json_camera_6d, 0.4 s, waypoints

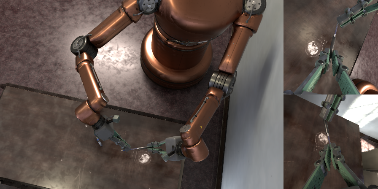R -71 240 1277, 60 63 49, 14 52 -84, 3. L 47 244 1283, -63 12 77, -11 -99 6, 9. Camera 1394, 4 -40 -92
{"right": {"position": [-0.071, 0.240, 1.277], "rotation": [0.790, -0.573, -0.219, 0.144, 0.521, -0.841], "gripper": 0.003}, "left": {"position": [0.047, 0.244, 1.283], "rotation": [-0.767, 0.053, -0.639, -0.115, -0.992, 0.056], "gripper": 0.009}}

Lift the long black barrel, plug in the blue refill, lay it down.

{"right": {"position": [-0.029, 0.235, 1.282], "rotation": [0.782, -0.581, -0.224, 0.145, 0.520, -0.842], "gripper": 0.000}, "left": {"position": [0.044, 0.244, 1.282], "rotation": [-0.762, 0.050, -0.645, -0.114, -0.992, 0.058], "gripper": 0.000}}
